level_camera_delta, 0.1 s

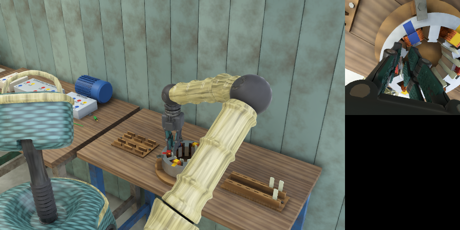R -5 903 1330, 1 100 -1, 94 -1 -33, 16. Camera 1007, 0 50 87, 100 1 0

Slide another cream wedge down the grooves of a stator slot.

R501499501500499500501
